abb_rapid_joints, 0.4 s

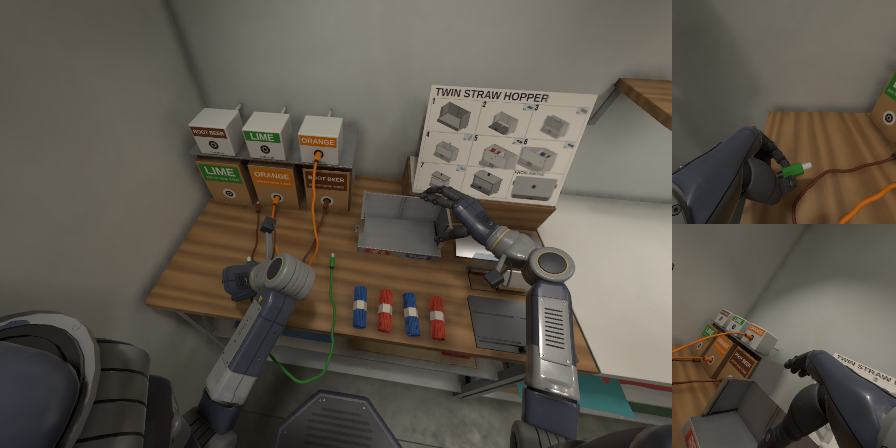R joints 62 22 -51 93 91 -57 -61, 544 -165 204, 48 57 -67, 53 42 74, 96, tips 15 -12 123, 21 106 124, 4 106 125, -13 107 122, -28 104 102. L joints -62 -2 40 113 -51 -109 125, 391 270 108, 53 19 -83, 34 -94 0, 4, tips 16 -34 125, 15 -61 126, 7 -45 62, -10 -43 55, -22 -42 50. Torso joints 669. Base. Camera 109 9 675, 63 9 -77, 14 -99 0
T_ROB_R: MoveAbsJ [61.8,22.0,-50.6,92.5,90.5,-57.2,-61.4], vmax, fine, tool0;
T_ROB_R: g_MoveTo 96.0;
T_ROB_R: Set_thumb [15.0,-12.1,123.1];
T_ROB_R: Set_index [21.1,105.7,124.2];
T_ROB_R: Set_middle [4.0,106.3,125.3];
T_ROB_R: Set_ring [-12.5,106.7,121.6];
T_ROB_R: Set_little [-28.1,104.4,102.2];
T_ROB_L: MoveAbsJ [-62.0,-1.6,39.6,113.4,-50.9,-108.8,125.4], vmax, fine, tool0;
T_ROB_L: g_MoveTo 3.7;
T_ROB_L: Set_thumb [16.4,-34.0,124.6];
T_ROB_L: Set_index [15.4,-60.7,125.7];
T_ROB_L: Set_middle [6.9,-44.8,62.1];
T_ROB_L: Set_ring [-9.9,-43.3,55.1];
T_ROB_L: Set_little [-22.2,-41.7,50.2];
Set_torso [668.9];
Set_base [0.0,0.0,0.0];

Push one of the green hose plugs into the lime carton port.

T_ROB_R: MoveAbsJ [61.8,22.0,-50.6,92.4,90.6,-57.2,-61.4], vmax, fine, tool0;
T_ROB_R: Set_thumb [14.9,-12.0,123.1];
T_ROB_R: Set_ring [-12.6,106.7,121.6];
T_ROB_L: MoveAbsJ [-54.7,-5.1,45.6,113.0,-45.0,-98.7,119.8], vmax, fine, tool0;
T_ROB_L: g_MoveTo 0.0;
T_ROB_L: Set_thumb [17.4,-57.1,115.6];
T_ROB_L: Set_index [19.4,-37.7,116.7];
T_ROB_L: Set_ring [-10.1,-42.7,55.6];
T_ROB_L: Set_little [-21.2,-41.7,51.2];
Set_base [0.1,0.0,0.0];
